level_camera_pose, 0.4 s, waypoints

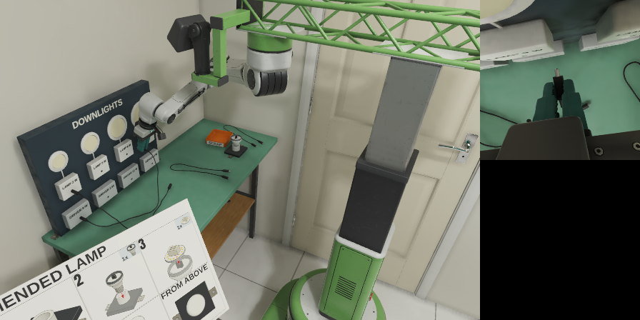R -394 755 1226, -31 94 16, 46 0 89, 11. Base. Camera 961, 1 55 83, 100 -2 0
R402689556469594516546500589011 B500500500

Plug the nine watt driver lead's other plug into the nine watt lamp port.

R398692552469594516546500589000
